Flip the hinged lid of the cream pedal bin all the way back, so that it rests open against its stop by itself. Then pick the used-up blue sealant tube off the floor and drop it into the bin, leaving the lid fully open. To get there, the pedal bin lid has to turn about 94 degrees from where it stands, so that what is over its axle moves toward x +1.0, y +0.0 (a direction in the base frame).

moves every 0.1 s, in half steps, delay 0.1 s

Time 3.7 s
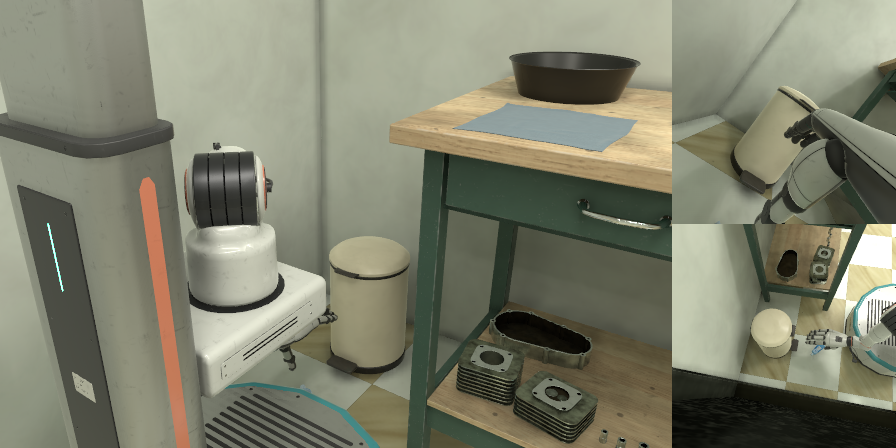C523 R479736597533582547547443567136t521484675i530649677m506649678r482650673l460647646e445600555

hold
hold
Rt510506502i500505498m500501500
Rt552538501i502521490m500513498r500505499l500501500
Rt581580481i505540476m500532493r498517494l496506496
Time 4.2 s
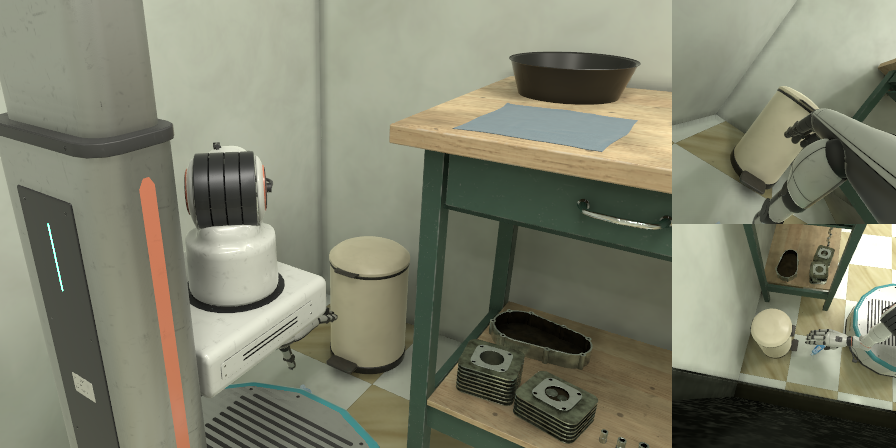C523 R479735597533582547547443567136t530489677i530651676m506650678r482650673l460647646e445600555

Rt567612452i507547466m500548483r495541479l491514490
Rt509617435i506532474m501549472r494545472l486523481
Rt472582451m501525483r496525482l487523479
Rt475535478i501507493m500514486r498512488
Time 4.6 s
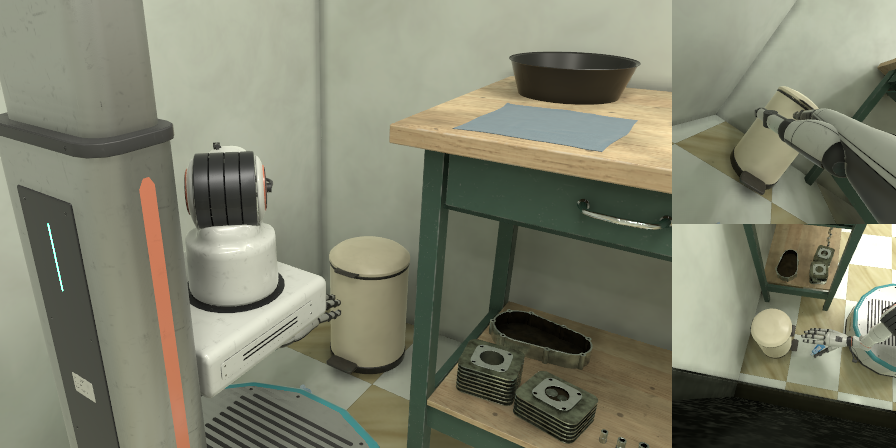C523 R479735597533582547547443567069t612608628i536695648m506703659r477692652l451660637e445600555

Rt484510496i501508490m500507493r499507492l497505493
Rt493504499l499504495
R509498509t495503500l499503496
R523494525
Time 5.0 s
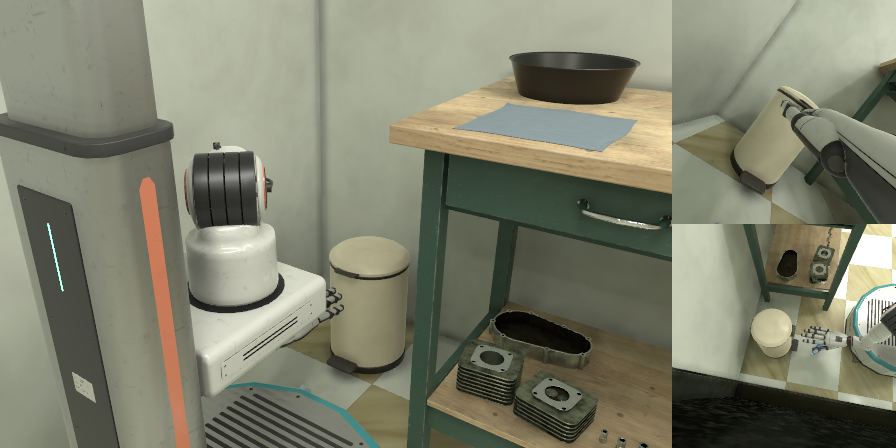C523 R479735597533582547547443567042t581646607i538700642m506718645r475705639l444672624e445600555

R533492537t501500500l500502497
R537490541501500498500t497502499
R532482534t498501499l499502497
R521466524t501500500l499502497
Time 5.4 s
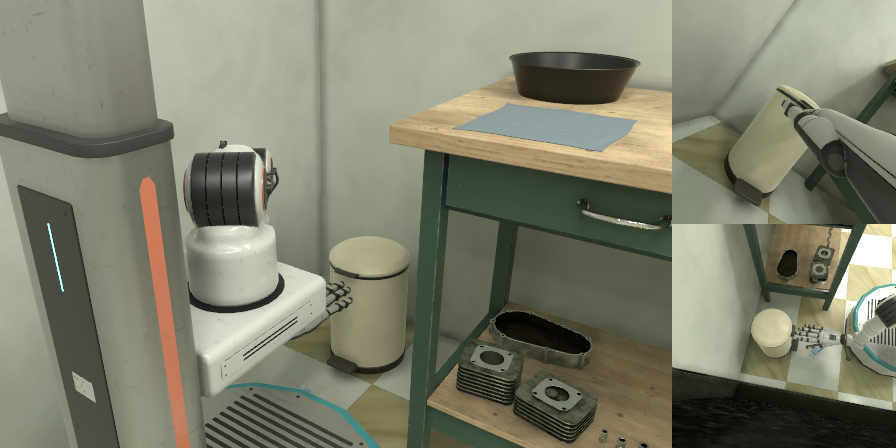C523 R486734605533582547546442567040t579648606i538700642m506718645r475706638l444673623e452598557

R512452515t501500500
R507442508
R505430507t501500500m500502498
R508418511t498500500
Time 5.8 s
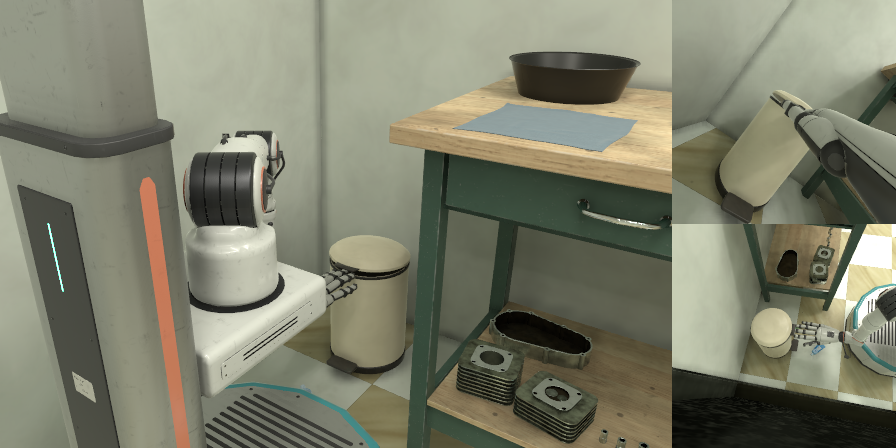C523 R488725608533582547546442567040t580648606i538700642m506717646r475706638l444672625e456589558

R512410520t499500500m500502498
R517410524t496502500m500502497
R521412530t498501500
R523416534t499500500
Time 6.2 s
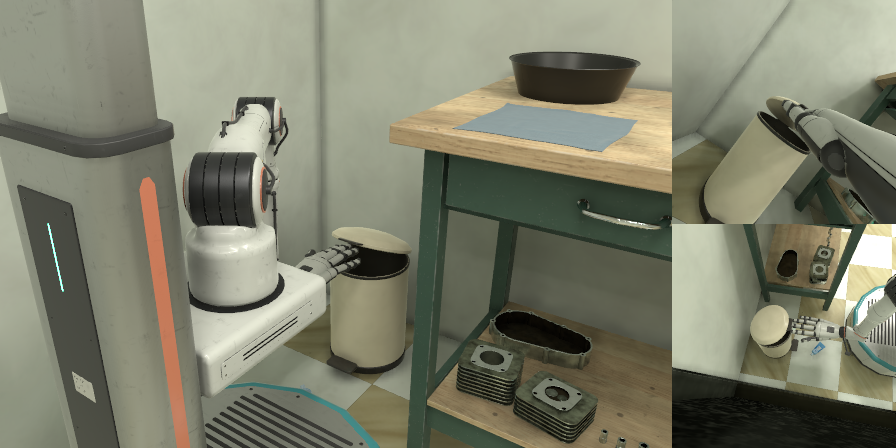C523 R491705612533581547546442567039t578648606i538700642m506718645r475706638l444672625e459571559

R528418539t501499500m500501497
R531422540
R533424546t501500500m500500499
R536426549m500501498
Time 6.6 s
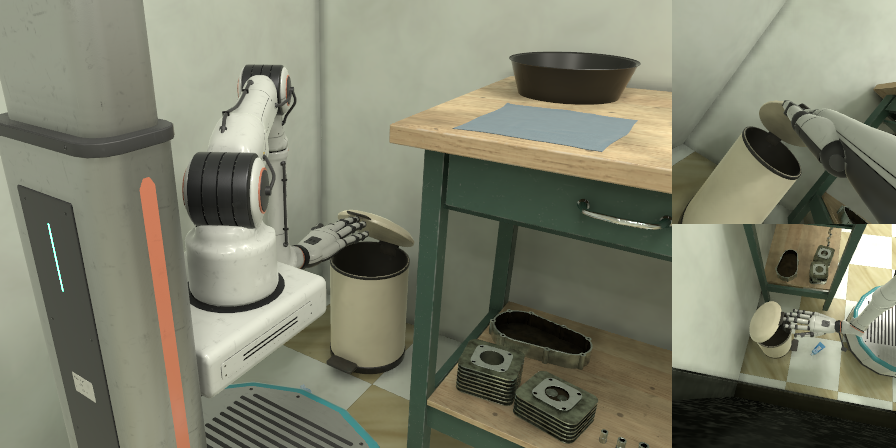C523 R497688621533582547546442567040t578647605i538700642m506718643r475706638l444672625e464554556

R538434553m500502498
R541440556
R544444560
R543448562m500501499
